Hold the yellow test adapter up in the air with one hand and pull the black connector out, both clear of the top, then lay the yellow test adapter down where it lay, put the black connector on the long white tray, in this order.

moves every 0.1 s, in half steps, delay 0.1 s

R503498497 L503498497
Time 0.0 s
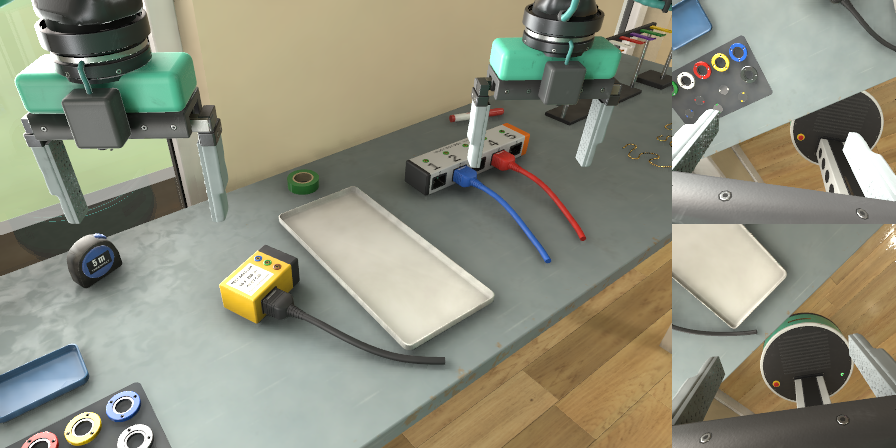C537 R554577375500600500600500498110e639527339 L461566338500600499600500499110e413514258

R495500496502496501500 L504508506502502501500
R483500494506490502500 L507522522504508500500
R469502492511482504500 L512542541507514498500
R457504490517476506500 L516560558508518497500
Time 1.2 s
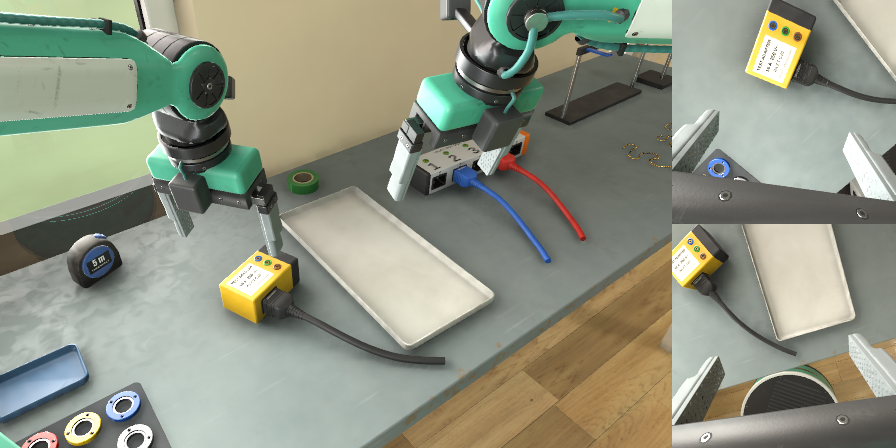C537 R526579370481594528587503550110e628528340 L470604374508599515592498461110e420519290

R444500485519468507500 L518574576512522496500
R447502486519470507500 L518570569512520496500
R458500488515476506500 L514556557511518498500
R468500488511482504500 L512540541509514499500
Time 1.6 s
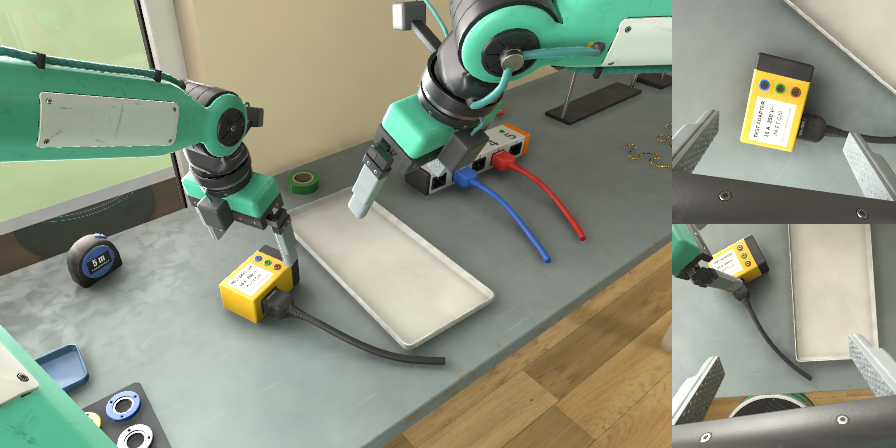C537 R514580368471589534575498567110e623529341 L474619389513597520585499448110e425525303

R482498491507488503500 L510522525505508498500
hold
hold
L501496498502500501500
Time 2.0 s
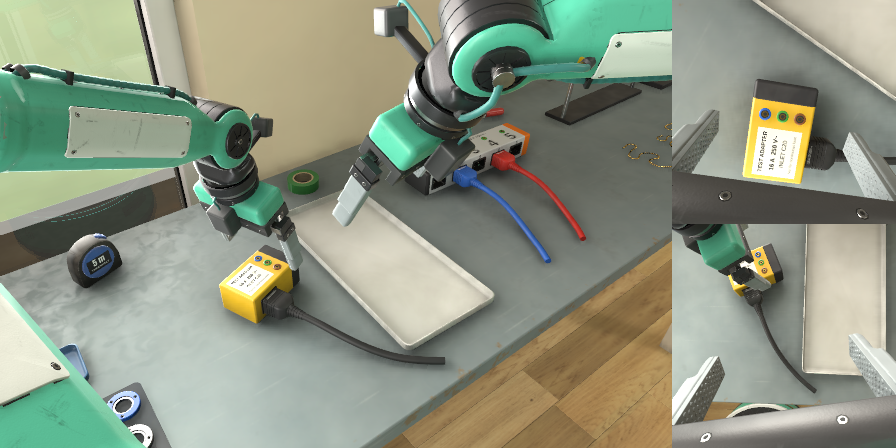C537 R512580367468588536571497571110e622529341 L475623392515597521583499445110e426528306

hold
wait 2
L503496497
R503496497 L504496495
L504496495
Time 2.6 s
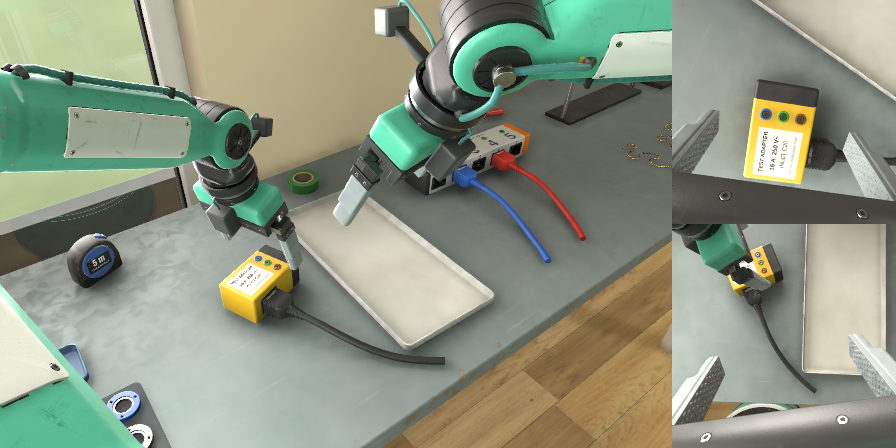C537 R512580367468588536571497570110e622530341 L475623392515597522583500445110e426527306

hold
R503498497
hold
L503500499500500500490
L502512501500498500500
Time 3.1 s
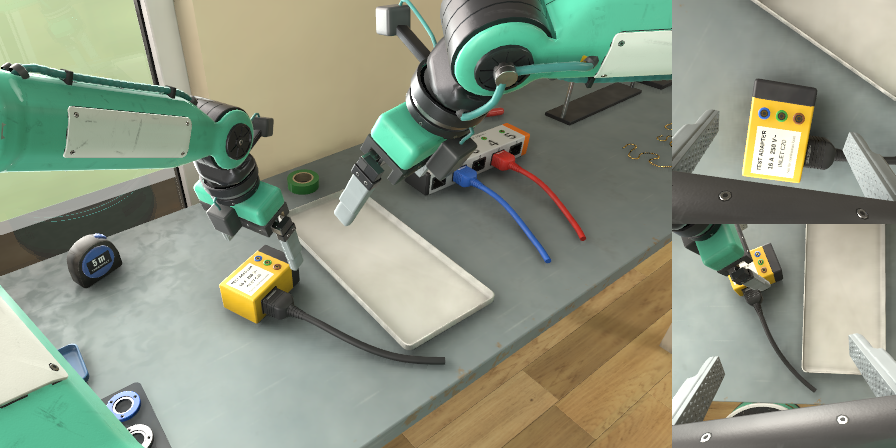C537 R512580367468588536571497570110e623529341 L475623392515597522583500445102e426527306

L502528505
L505544508499498502500
L506552511
L507550509502498501500
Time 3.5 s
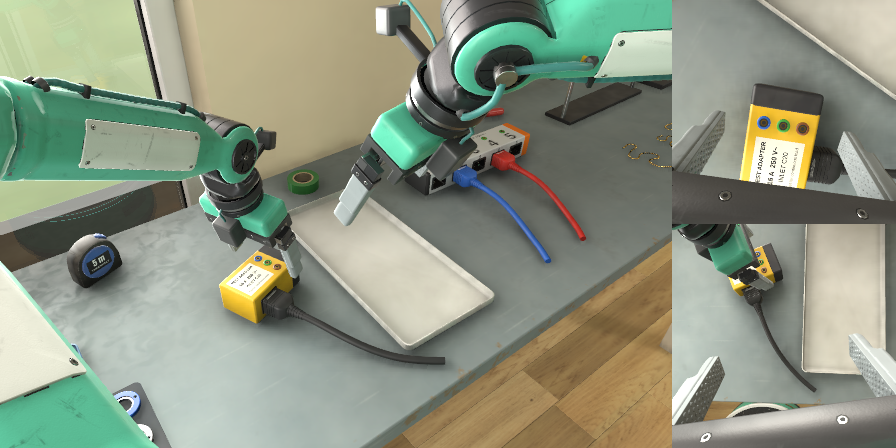C537 R512580367468588536571497570110e623529341 L476630394514597521584500446100e427529309

L508544507
L506534507
L504526506
L504514501500500500500
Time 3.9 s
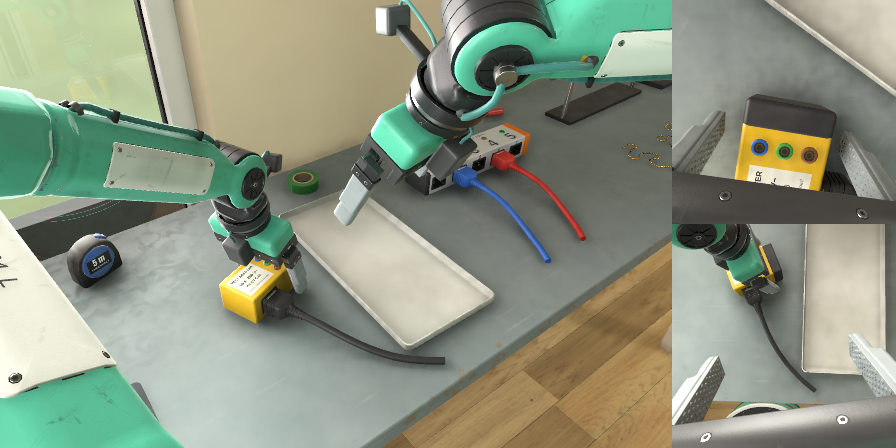C537 R512580367468588536571497570110e622529341 L477639396514597522584500446100e430534314

hold
hold
L503496499500500500460
L503496499500500500460
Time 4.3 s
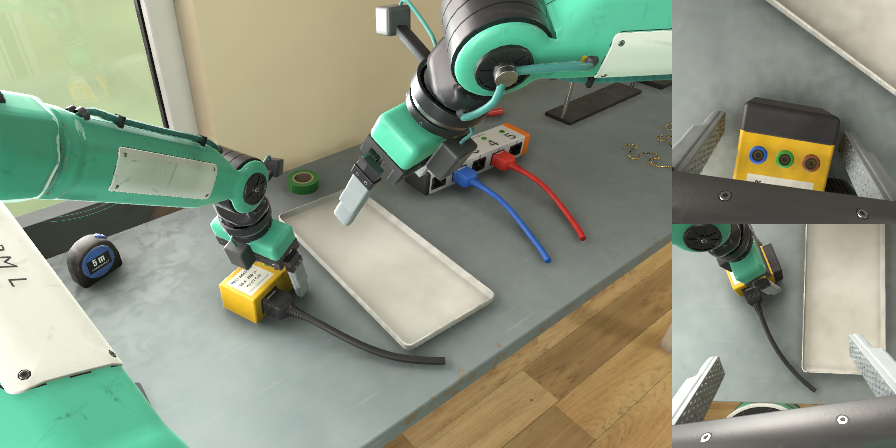C537 R512580367468588536571497570110e622529341 L477640396514597522584500446099e430534315

L501498498500500500460
L501498498500500500460
L501498498500500500490
L501498498500500500490
L501498498500500500490
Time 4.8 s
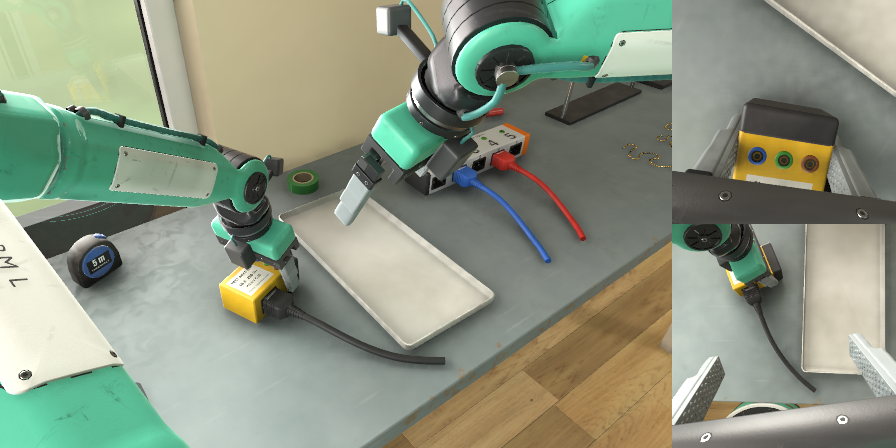C537 R512580367468588536571497570110e622529341 L477640396514597522584500446065e430534315

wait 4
R496508500501498503460 L503480497
R488518504501498503460 L505460498
R480528507504496501460 L510436497
R473532509504494501474 L515422495500502500500
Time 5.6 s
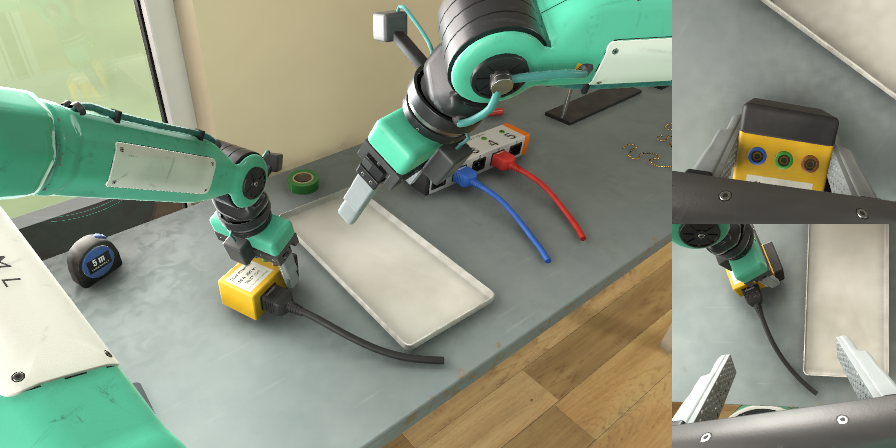C537 R510582368467587536570498571068e621532341 L477636396514597522584500446065e430532313

R468540511506492502500 L527414497500506496500
R465544514506492502500 L539416498499510491500
R469542514506492502500 L548428499498512489500
R472534511503492503500 L552438499498512489500
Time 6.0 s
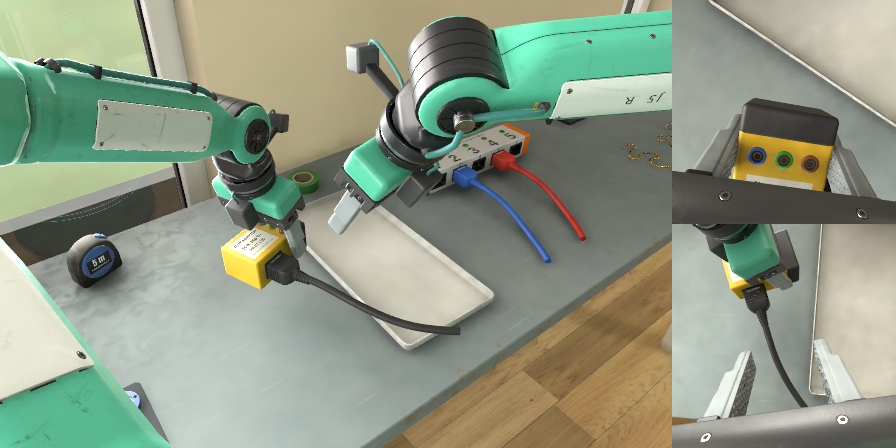C537 R504590370465586537567496574053e616536343 L482621396518596521582497443065e429528310

R480524507503494503500 L546452498498512489500
R487516506 L534464496499510491500
R494510500 L517480496
R499502497502500501500
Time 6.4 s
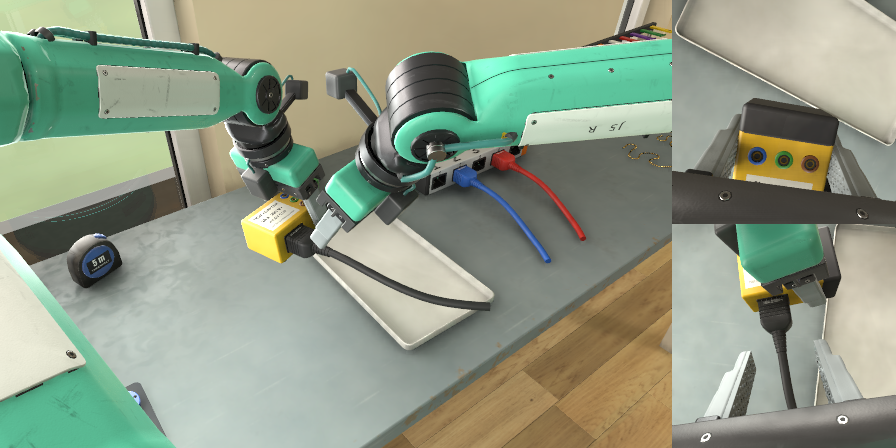C537 R499597373462585537564495577053e612541343 L491611396527594518577490436065e429527309

L503496497
hold
hold
hold
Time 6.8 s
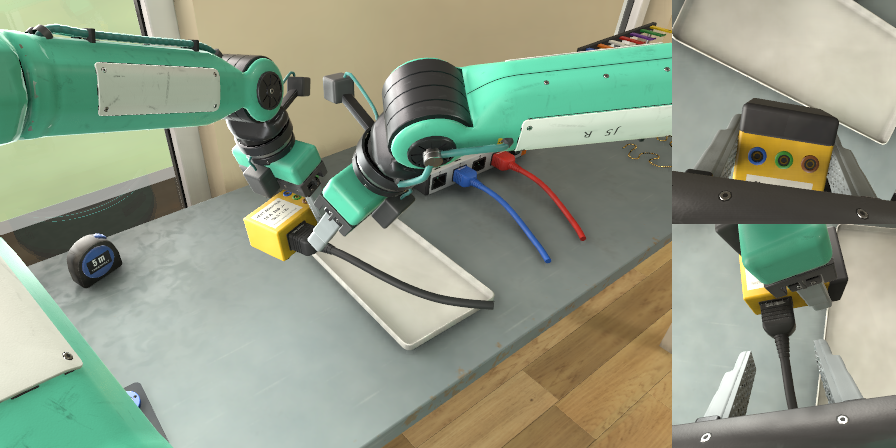C537 R499597373462585537563495577053e612541343 L491611396527594518576490436065e429527309

R489506506500500500492 L501496496498500499500
R477518515503500499500
R471530519 L501496498
R476534518
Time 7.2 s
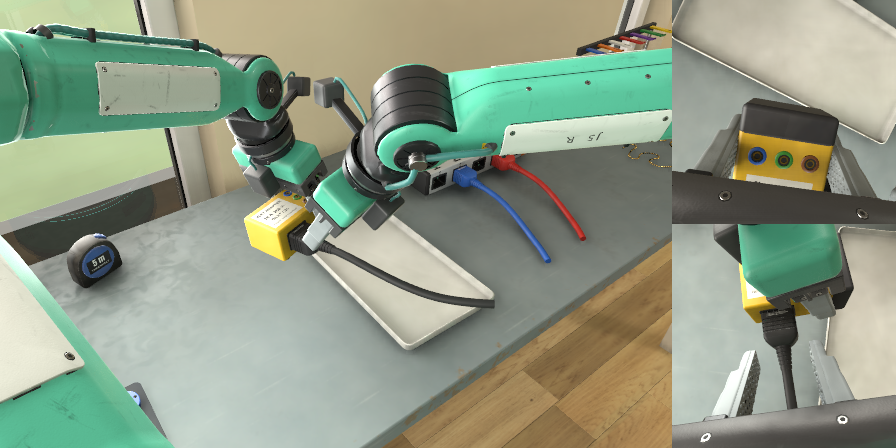C537 R495599375462584538563494577045e609542343 L491611396528594518576490436065e429527309

R482532514
R489526511
R494514504
R500504500
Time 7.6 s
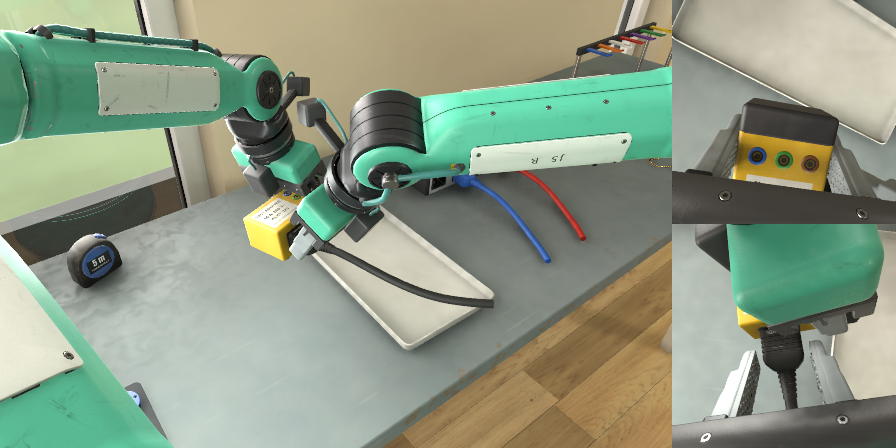C537 R491606378462585538563494577045e604548343 L491611396528594518576490436065e429527310

hold
R503498497500498500460
R503496499500498500460
R503496499500500500466
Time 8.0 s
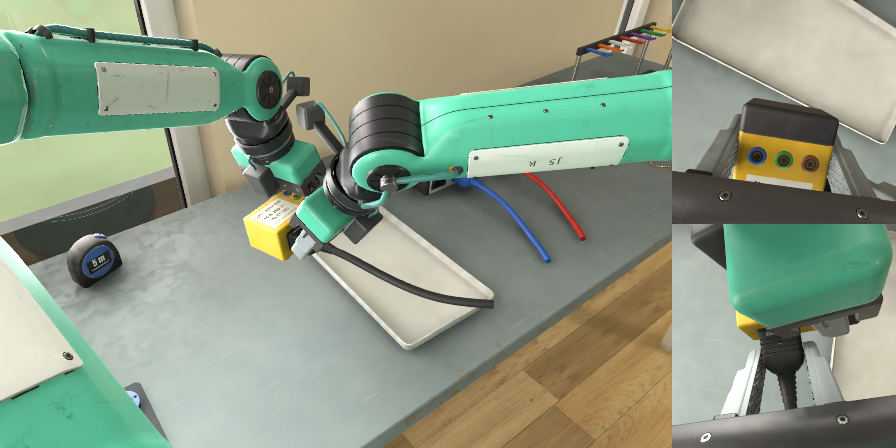C537 R491607378462585538563493578034e604548343 L491611396528594518576490436065e429527309

hold
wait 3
R508496490502504501500
R512496485
R519494490500492500500
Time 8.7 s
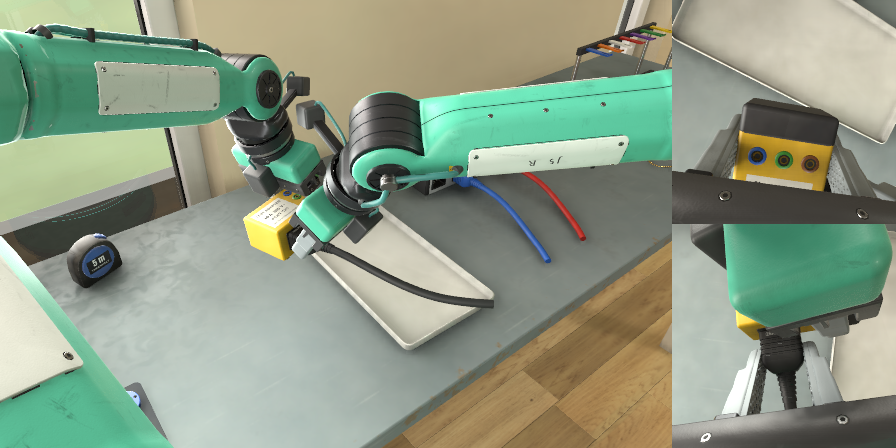C537 R492606378462584538563493577033e604547343 L491611396528594517576489436065e429527310

R522494493497482501500
R515496489498498499500
R506496483501516498500
R507496488501504498500
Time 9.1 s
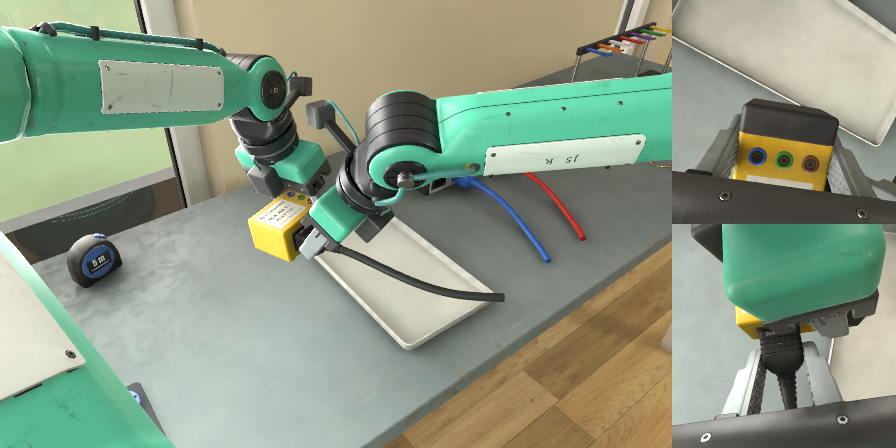C537 R494606378460584536560494580033e607548344 L493611395528595517578489438065e430526310

R513494494498484499500
R514494492498496499500
R508496484501516498500
R510496487501506498500
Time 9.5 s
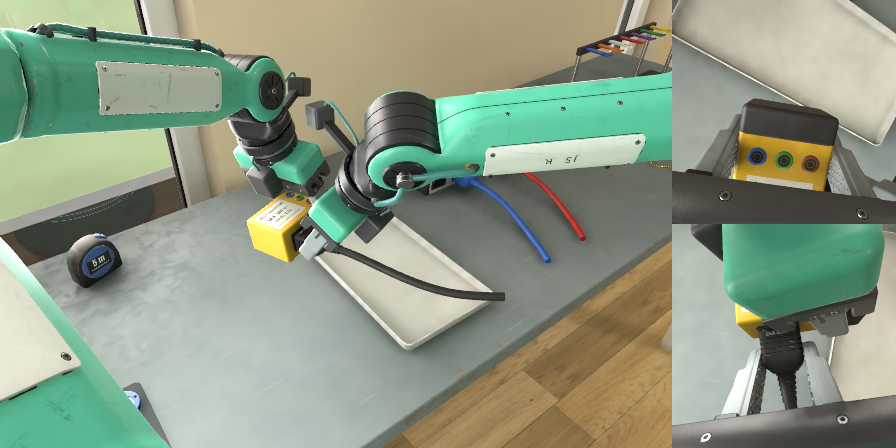C537 R494606377461584537561494579033e606547344 L493611395528595517578489438065e429526310

R513494494498484499500
R512494492498494499500
R507496483501518498500
R503496480501522498500
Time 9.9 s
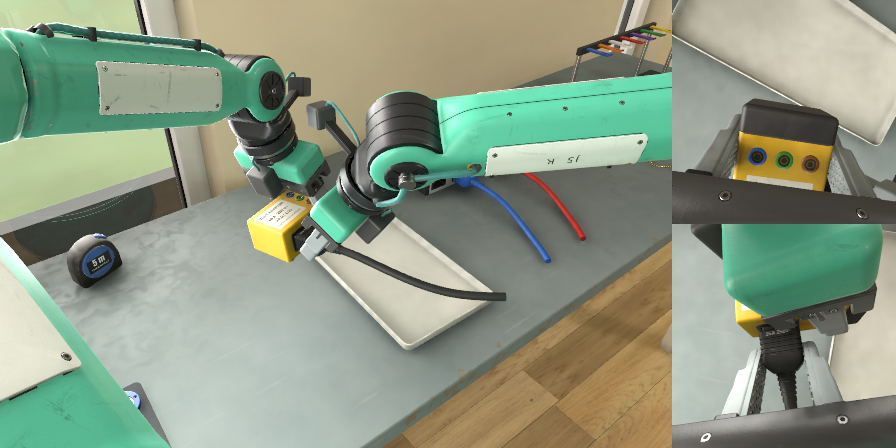C537 R494606377461584537561494579033e606547344 L493611395528595517578488438065e429526310

hold
hold
hold
hold
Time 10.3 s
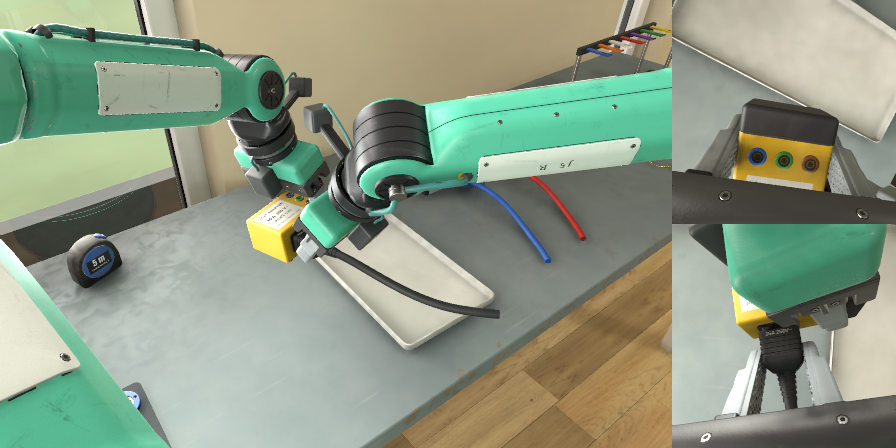C537 R493606376463584540566494574033e605546343 L492611395528594517577488437065e429527310

hold
R514496492498486499500
R519494496496476499500
R514496491498492499500
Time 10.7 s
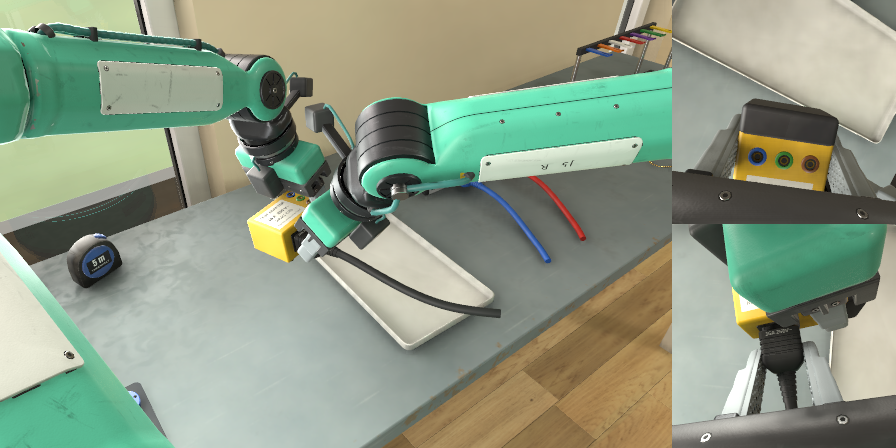C537 R494606377461584537562494578033e608548344 L492611395528594517578488438065e429526310

R507496483501514498500
R508496486501504498500
R514494492498484499500
R514496491498494499500
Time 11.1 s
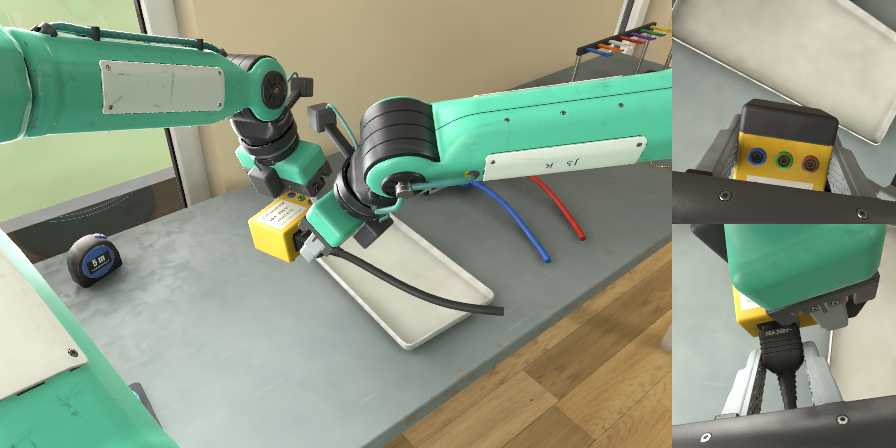C537 R494606376462584538563494577033e607547344 L492611395528594517578488438065e429526309

R510496485501516498500
R510494487499506497500
R511494494497484497500
R511496494498494499500
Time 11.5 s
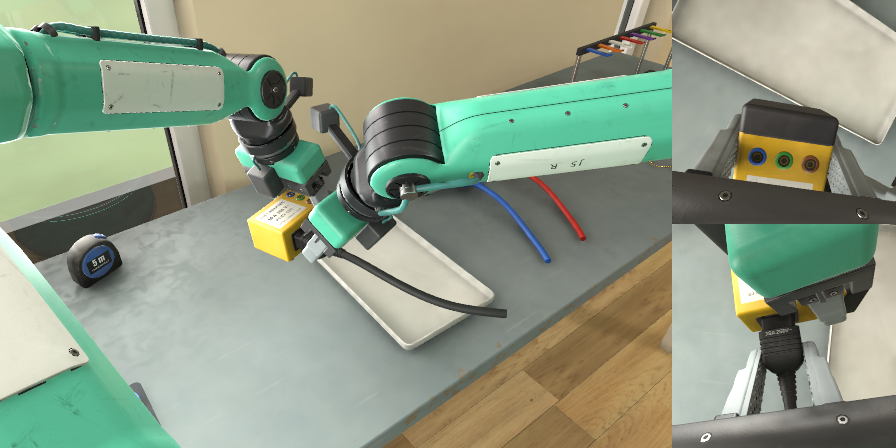C537 R495606376461584537561494579033e609547344 L492611395528594517577488437065e429527310

R505498487503518499500
R502496488503514499500
R505496491500496500500
R512496496497490501500
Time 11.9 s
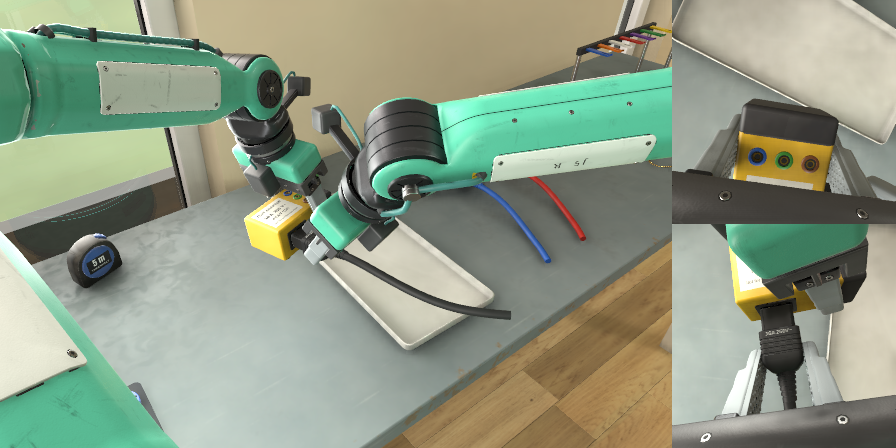C537 R495606375463584539565493576033e607545344 L491611396528594517576489436065e429527310

R513498494
hold
hold
hold
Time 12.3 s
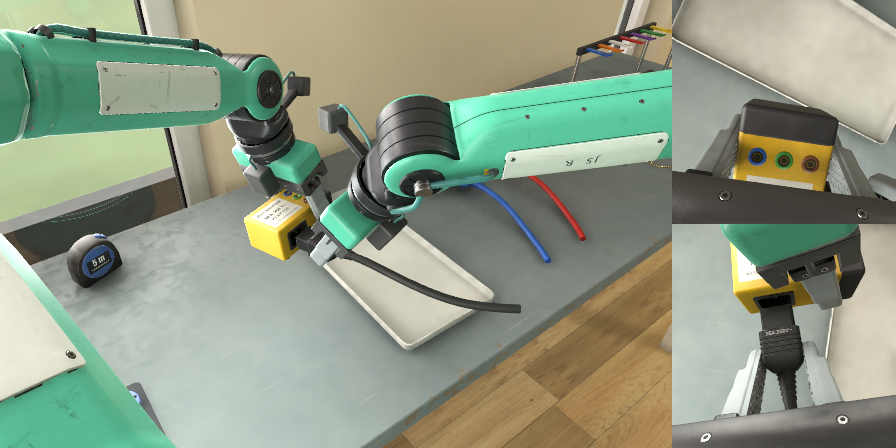C537 R497606374461585536561494579033e610546344 L491611396528594518576489436065e429527309

hold
R521496491500502500500e511490500 L489508502500498504500
R537496493500504500500 L472522506502494507500
R538504530502512501500 L456544502502488511500
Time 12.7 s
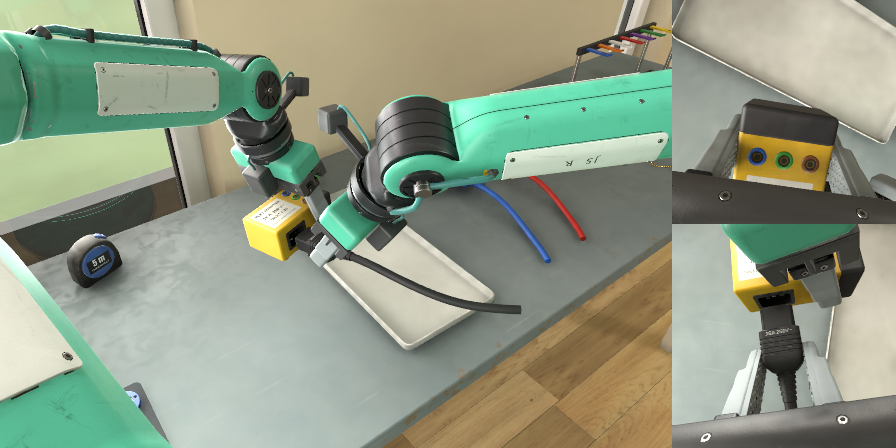C537 R498606374461585537562494578033e611545344 L490612396527595518577490437065e429527310

R528518573499518502500 L448562495502484516500
R520526602499522504500 L452576492503486514500
R520526609500524504500 L465578495503490510500
R522524609501526503500 L480572497
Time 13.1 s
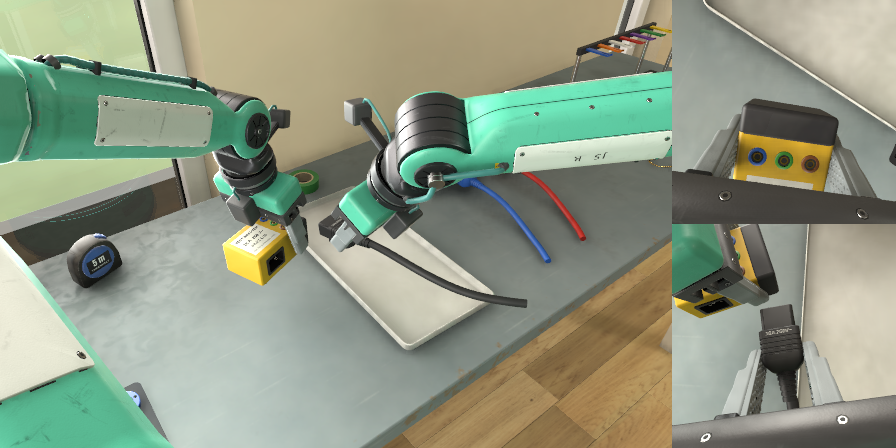C537 R504609386464584540570496571033e614547345 L480624396517596522583498444065e429529310

R523522607501526503500 L491560496
R523522607500526504500 L497542497
R523524607500524504500 L500530496499500502530
R522522603500524504500 L501514496
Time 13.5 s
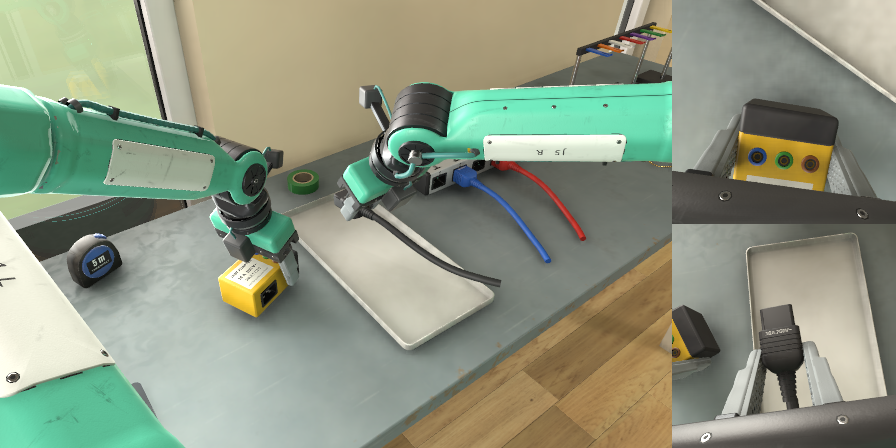C537 R509615412471584546583498555033e607556345 L477639396515596523584500446067e430534314

R520520592501522503500 L501504496
R515514572501518503500
R511508549504512501500
R506502524502506501500
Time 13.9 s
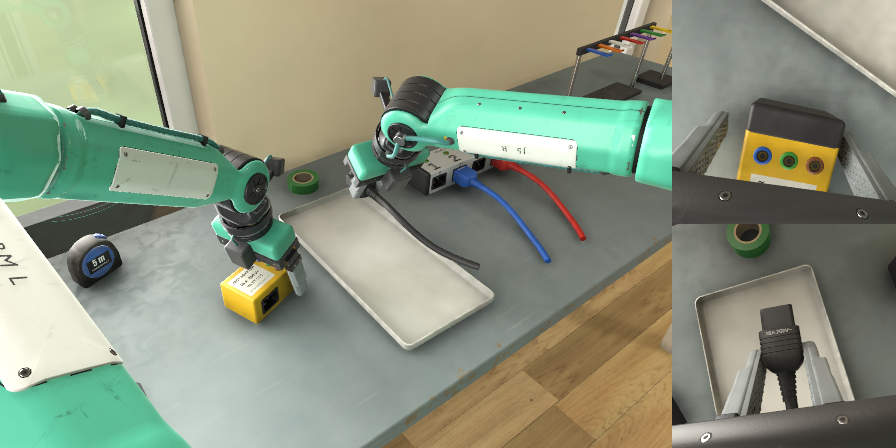C537 R513620430477583550590500543033e597563343 L477640396514597522584500446095e430534315

R504498506
hold
R503496497502500501500
L503498499
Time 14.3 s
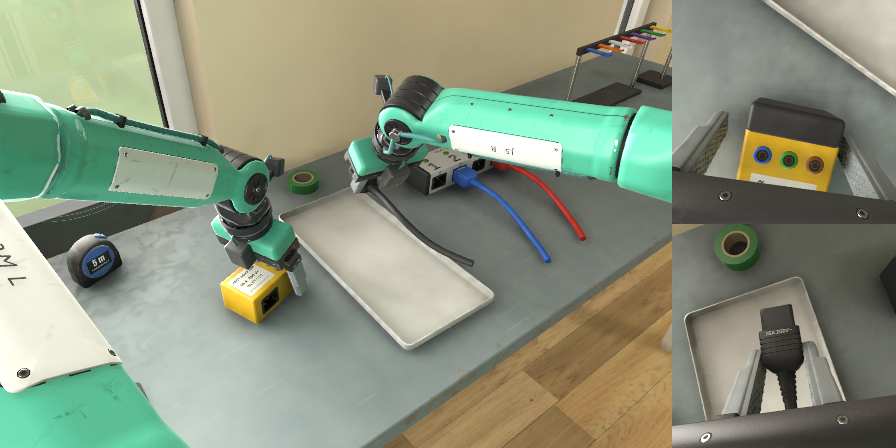C537 R513620432477583551591499542033e596564343 L477640396514597522584500446095e430534315

hold
hold
hold
R500496494
hold
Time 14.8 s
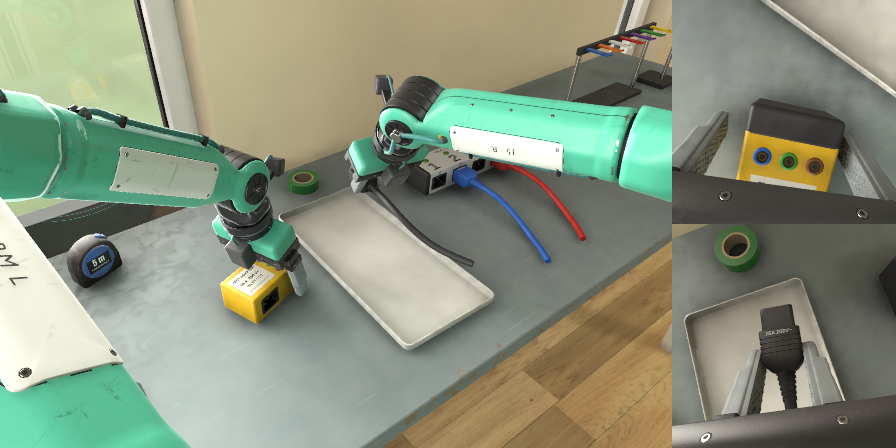C537 R513620432477583551591499542033e596564343 L477640396514597522584500446095e430534315

R502496494
hold
hold
R503516499 L498476493
R502536501 L496452488
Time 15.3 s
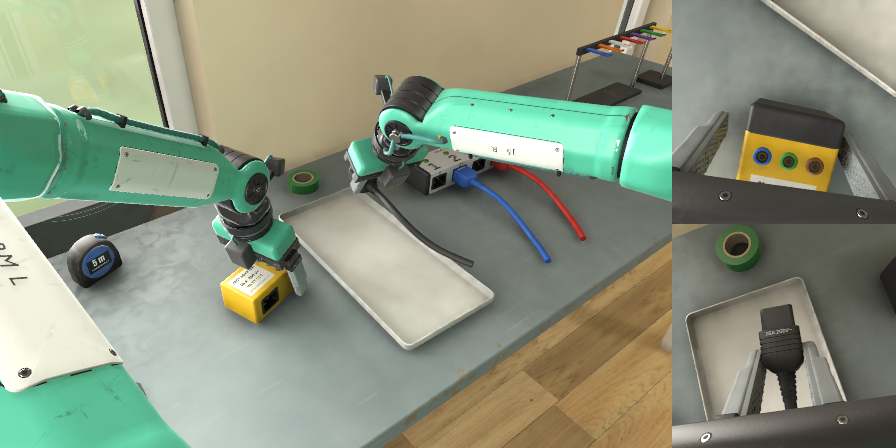C537 R513620432477583551591499542033e596564343 L477640396514597522584500446095e430534314

R499552502 L492428482
R501556503499500502500 L492414477
R501552503 L493406480
R502542501 L496408483
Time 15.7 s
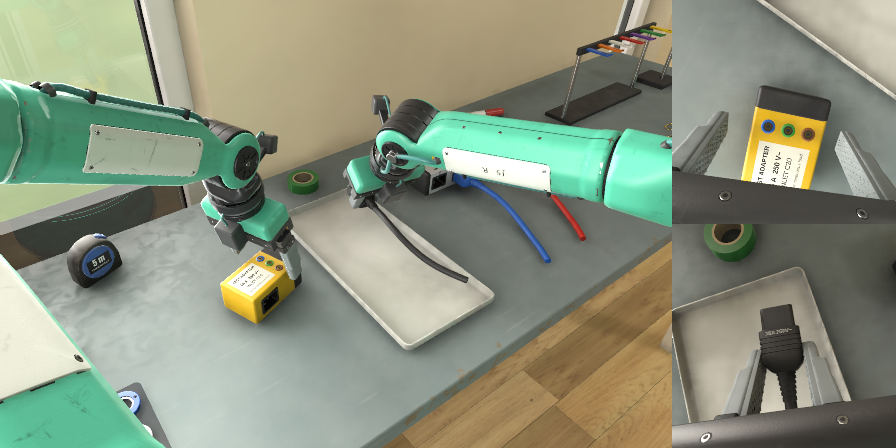C537 R512632433477583550591500542033e592572341 L475625393514596522584501446095e426527305

R503530499 L500426489
R505522498 L500446494500500500500
R503512497 L501470496
hold
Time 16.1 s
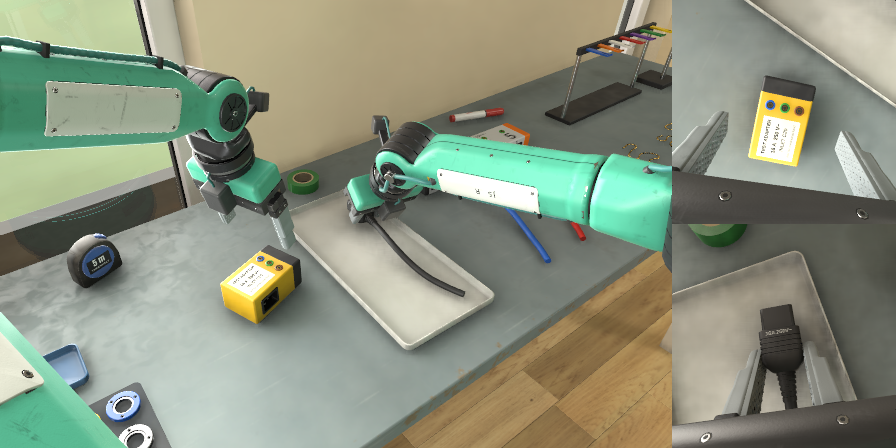C537 R512638434476583551591500542033e590575340 L474611391514596523584501446095e424523301

R502498494
hold
hold
R502498494500500500526
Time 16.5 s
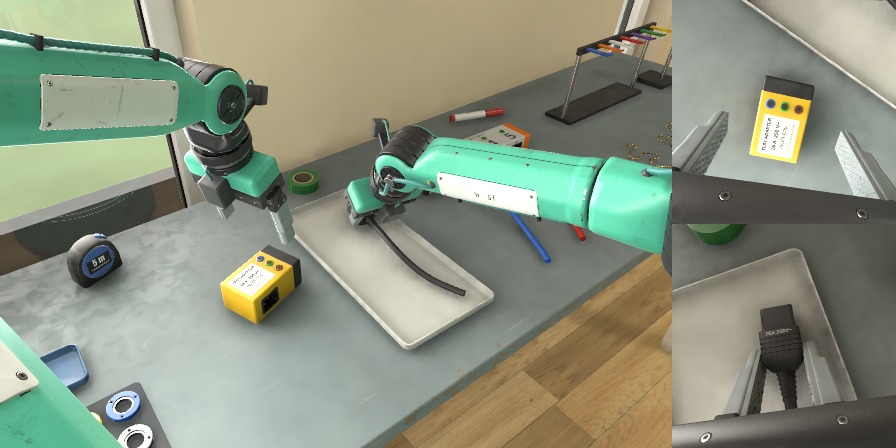C537 R512638434477583551591500542033e590575340 L474611391514596522584501446095e424524301

hold
hold
hold
R504494495
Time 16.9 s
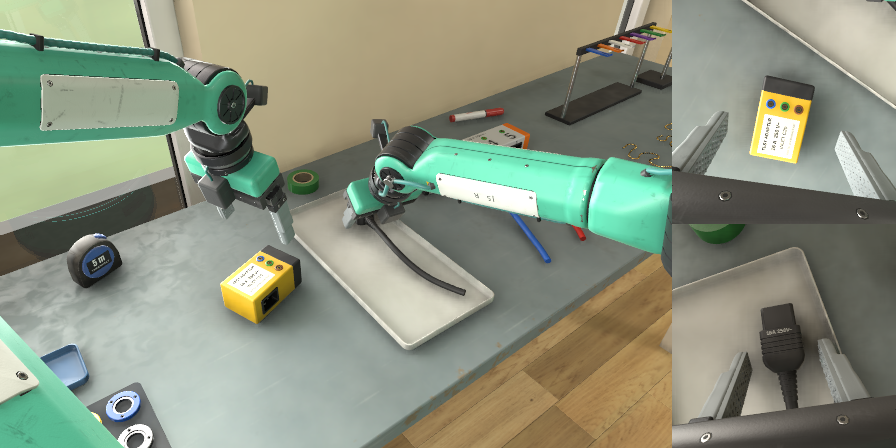C537 R512639434477583551591500542059e590575340 L474611391514596522584501446095e424524301

R505476491
R509454488
R511430483
R513414477
